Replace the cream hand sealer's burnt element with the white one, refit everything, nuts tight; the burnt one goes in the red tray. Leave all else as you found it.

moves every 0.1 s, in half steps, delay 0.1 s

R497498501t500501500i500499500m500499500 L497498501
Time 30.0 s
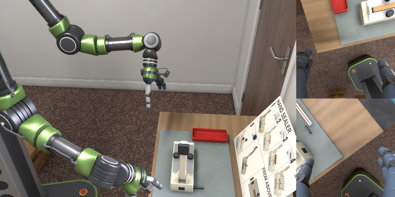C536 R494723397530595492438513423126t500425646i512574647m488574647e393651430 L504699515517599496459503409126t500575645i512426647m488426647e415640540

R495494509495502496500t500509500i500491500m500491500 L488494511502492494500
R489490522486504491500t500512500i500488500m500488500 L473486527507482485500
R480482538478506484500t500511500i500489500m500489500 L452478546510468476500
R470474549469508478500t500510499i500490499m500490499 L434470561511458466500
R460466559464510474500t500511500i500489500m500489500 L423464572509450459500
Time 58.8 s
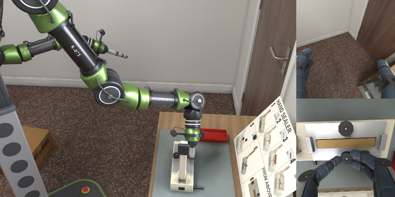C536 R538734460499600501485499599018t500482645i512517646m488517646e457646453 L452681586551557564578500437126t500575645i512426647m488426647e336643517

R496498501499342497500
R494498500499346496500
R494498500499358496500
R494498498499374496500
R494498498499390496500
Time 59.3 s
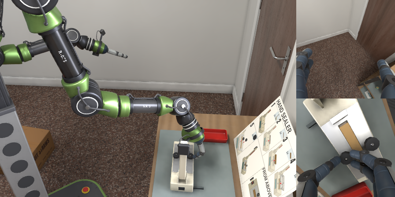C536 R538734460498600500408498538018t500481645i512516646m488516646e442650447 L452681586551557564578500437126t500575645i512426647m488426647e336643517

R497498497499424496500
R497498497501456496500i500494498m500494498
hold
hold
hold
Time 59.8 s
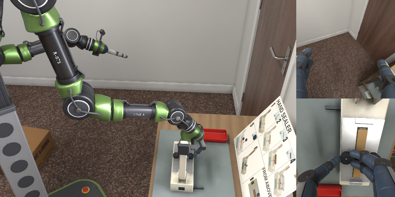C536 R538734461500600500400500498018t500482645i512517646m488517646e440650446 L452681586551557564578500437126t500575645i512426647m488426647e336643517

hold
R498498499500500500500
hold
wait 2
R497498497500504500500t500510496m500495498
R495498496502514501500t500504498i500497499m500498499
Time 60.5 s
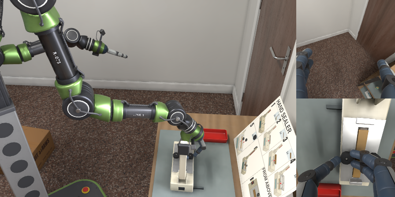C536 R538734461501600500400500497018t500482645i512517646m488517646e440650446 L452681586551557564578500437126t500575645i512426647m488426647e336643517

R495500496501540503500t500499500i500501500m500501500
R495500496502570501500t500498500i500502500m500502500
R495500496500598500500t500498500i500503500m500502500
R497498497500624500500
R501498498498642499500
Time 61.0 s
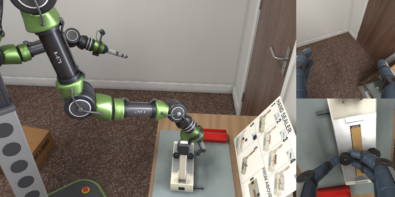C536 R537734460499600500403499526023t500479645i512519646m488519646e441650446 L452681586551557564578500437126t500575645i512426647m488426647e336643517

R503496499499654497500
R503496499497660497500t500502500
R501494498496662499500t500501500i500501500
R501496498497662501500m500501500
R498496499499662502500t500499500
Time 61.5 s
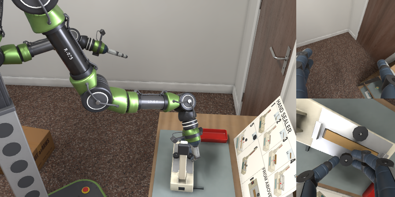C536 R537734460501600501481499598024t500479645i512520646m488520646e459645453 L452681586551557564578500437126t500575645i512426647m488426647e336643517

R498496499499662502500
R496496499499662502500
R496494499499652502500
R496494499501610504500
hold
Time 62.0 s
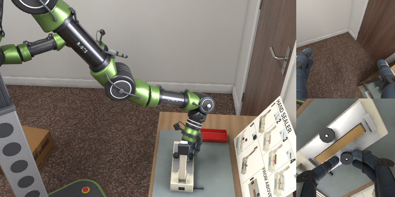C536 R537734460502600499576499565025t500478645i512521646m488521646e476637454 L452681586551557564578500437126t500575645i512426647m488426647e336643517

R496496501
hold
hold
hold
Rt500504500i500495500m500496500
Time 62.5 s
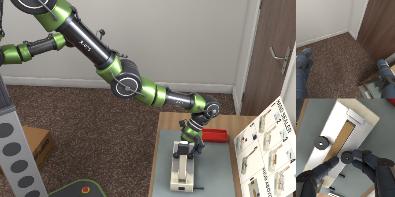C536 R537734460500600500587500550026t500478645i512521646m488521646e479636454 L452681586551557564578500437126t500575645i512426647m488426647e336643517

R498498499500496500500
R498498499500492500500t500504500
R498498499500480500500t500501500i500499500m500500499
R498500499501440498500t500503498i500496498m500498499
R498500499501398498500t500506497i500494497m500495498
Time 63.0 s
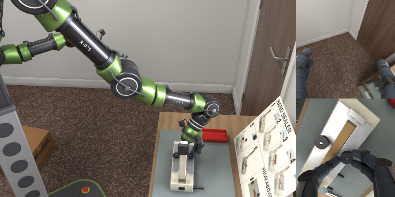C536 R537734460500600500581500559020t500482645i512519647m488518646e478636454 L452681586551557564578500437126t500575645i512426647m488426647e336643517

R498498499501364498500i500494498m500496499
R498498499498350499500t500507498i500494498m500495499
R498496499498344499500t500508498i500493498m500494499
R498498499496340499500t500509497i500492498
R496498499496340499500m500493498
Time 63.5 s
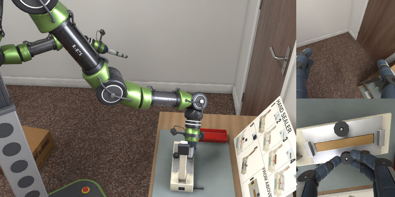C536 R538734460500600501498499600017t500483644i512517646m488516646e461645454 L452681586551557564578500437126t500575645i512426647m488426647e336643517

R496498501497340497500t500510497i500492498
R496498501499342497500
R496498499499346497500
R496498499499358497500
R496498499499372496500
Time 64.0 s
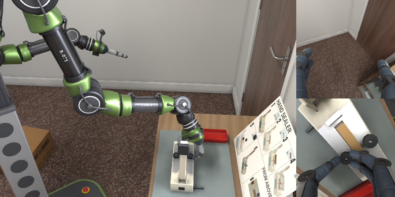C536 R538734460498600500417498556017t500482645i512516646m488516646e447649449 L452681586551557564578500437126t500575645i512426647m488426647e336643517

R496498499501388496500
R497498497501420496500
R497498497501454496500
hold
hold
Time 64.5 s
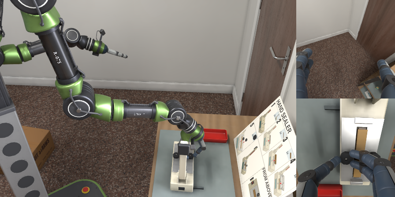C536 R538734461500600499400500498017t500482645i512516646m488516646e440650446 L452681586551557564578500437126t500575645i512426647m488426647e336643517

hold
hold
R498498499500500500500
hold
hold
hold
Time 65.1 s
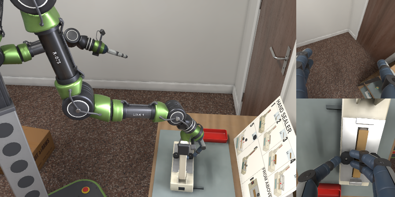C536 R538734461501600499400501496017t500482645i512516646m488516646e439650446 L452681586551557564578500437126t500575645i512426647m488426647e336643517

R497498497502504501500t500510496i500494498m500495498
R497500497502514501500t500504498i500497499m500498499
R495500496502542501500t500499500i500501500m500501500
R495500496502572501500t500498500i500502500m500501500
R497500497502598501500t500497500i500503500m500503500
R499500497500624500500i500503500
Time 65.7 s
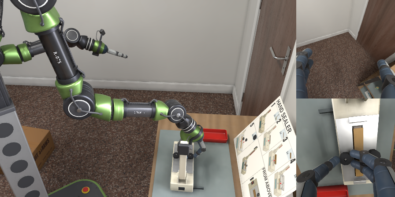C536 R537734460499600500403499526022t500478645i512518646m488517646e441650446 L452681586551557564578500437126t500575645i512426647m488426647e336643517

R501498498500642500500
R501496498499654497500
R503494499497660497500t500501500
R501496498496662499500i500501500m500501500
R501496498497662501500
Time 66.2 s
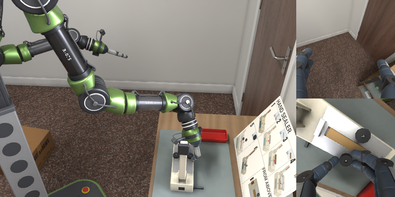C536 R537734460501600501470499595024t500478645i512520646m488520646e455647452 L452681586551557564578500437126t500575645i512426647m488426647e336643517

R499496497499662502500i500501500
R498494499499662502500
R496494499499662502500t500499500
R496494501501652504500m500501500
R494496500501610504500
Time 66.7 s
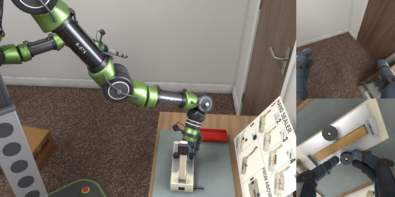C536 R537734460502600500562499578025t500478645i512521646m488520646e471640455 L452681586551557564578500437126t500575645i512426647m488426647e336643517

R496496501
R496496501501526503500
hold
hold
hold
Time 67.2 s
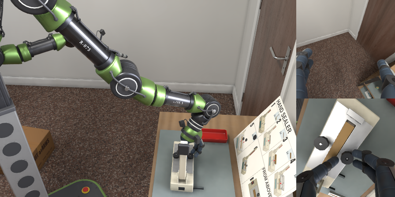C536 R537734460500600499587500550026t500478645i512521646m488521646e478636454 L452681586551557564578500437126t500575645i512426647m488426647e336643517

Rt500504500i500495500m500496500
R498498499500496500500
R498498499500490500500i500501500
R498498499500478500500t500499500i500499499m500501500
R498498499500440500500t500502499i500496498m500499499
R498498499500398500500t500505498i500493498m500497499
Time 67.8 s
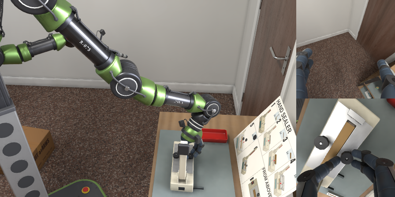C536 R537734460500600500583500556022t500480645i512520647m488519646e477637454 L452681586551557564578500437126t500575645i512426647m488426647e336643517

R498498499500366500500t500506498i500493498m500496499
R498498499500350500500t500506498i500493499m500495499
R498498499498344499500t500507498
R498498499498340499500t500508497i500493498m500495498
R496498499499340497500t500509497m500494498
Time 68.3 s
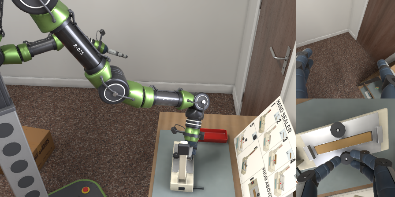C536 R538734460500600501508499600017t500483644i512517646m488516646e461644454 L452681586551557564578500437126t500575645i512426647m488426647e336643517

R496498499499340497500t500510497i500492497m500493498
R496498499499342497500
R496498499499346497500i500493498
R496498499499358496500
R496498499499372496500
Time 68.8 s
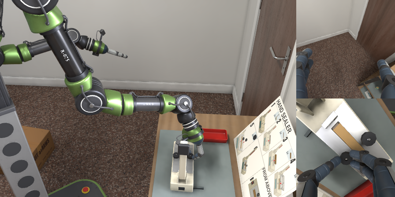C536 R538734460498600500417498556016t500482645i512516646m488516645e444650448 L452681586551557564578500437126t500575645i512426647m488426647e336643517

R496498499499388496500
R497498497501420496500
R497498497501454496500
hold
hold
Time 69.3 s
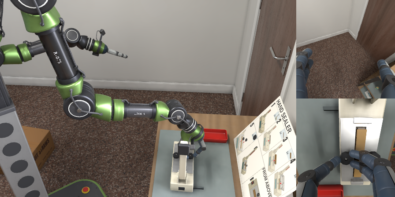C536 R538734460500600499400500498016t500482645i512516646m488516646e440650446 L452681586551557564578500437126t500575645i512426647m488426647e336643517

hold
hold
R498498499500500500500
hold
hold
hold
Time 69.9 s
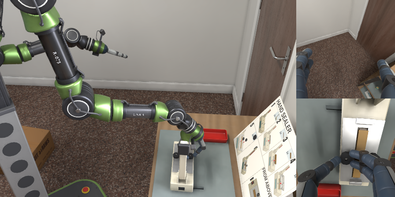C536 R538734461500600499400500496016t500482645i512516646m488516646e439650446 L452681586551557564578500437126t500575645i512426647m488426647e336643517

R497498497502504501500t500509496i500494498m500495498
R497498497502514501500t500504498i500497499m500498499
R495500496502542501500t500499500i500501500m500501500
R495498496502572501500t500498500i500502500m500502500
R497500497502598501500t500498500i500503500m500502500
R499500497500624500500m500502500
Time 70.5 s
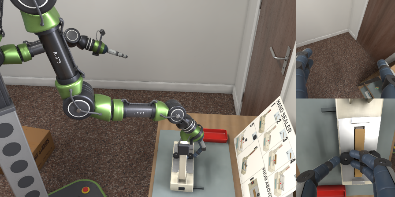C536 R537734460499600500402499519021t500479645i512517646m488517646e441650446 L452681586551557564578500437126t500575645i512426647m488426647e336643517

R501498498500642500500
R501496498499654497500
R503496499497660497500
R501496498496662499500
R501496498498662499500t500501500
